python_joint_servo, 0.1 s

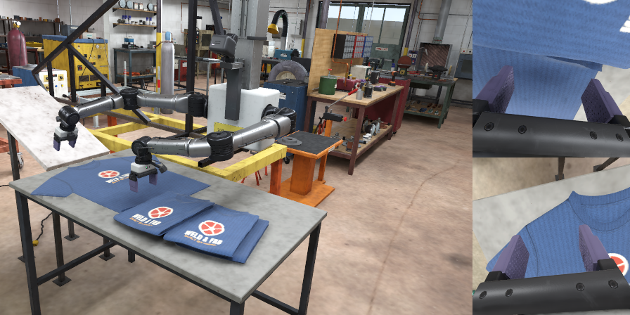R joints 86 79 -97 69 73 -78 -92, 443 -748 150, -2 -34 -94, -100 9 -1, 70. L joints 81 -14 -96 63 84 -83 -18, 486 -196 102, 0 0 -100, 99 -11 0, 94. Torso joints 320. Base. Camera 1614 826 762, -84 -44 -32, -48 87 7
right.servo_j([1.504, 1.387, -1.689, 1.198, 1.274, -1.364, -1.606])
right.gripper.move(0.070)
left.servo_j([1.412, -0.245, -1.671, 1.108, 1.461, -1.450, -0.315])
left.gripper.move(0.094)
torso.move(0.320)
base.move(0.000, 0.000, 0.000)

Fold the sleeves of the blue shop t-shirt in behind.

left.servo_j([1.397, -0.310, -1.700, 1.011, 1.469, -1.420, -0.343])
